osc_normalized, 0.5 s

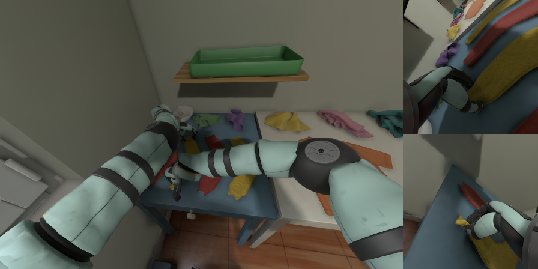R 428 243 753, 0 0 -100, 29 96 0, 0, tips 15 36 102, 18 50 105, 4 48 105. L 680 278 752, 0 0 -100, -55 84 0, 39, tips 12 -13 104, 18 -65 105, 3 -64 105. Base. Head 17 29. Camera 218 28 1258, 68 26 -68, 29 -96 -8

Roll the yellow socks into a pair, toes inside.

[0.000, 0.000, 0.000, 0.000, 0.000, 0.000, 1.00, 0.000, 0.000, 0.000, 0.000, 0.000, 0.000, 0.000, 0.000, 0.000, 0.002, 0.000, -0.002, 0.000, 0.000, 0.000, 1.00, 0.018, -0.199, -0.057, 0.000, 0.130, -0.034, 0.000, 0.078, -0.019, 0.000, 0.000, 0.000, 0.000, 0.000]
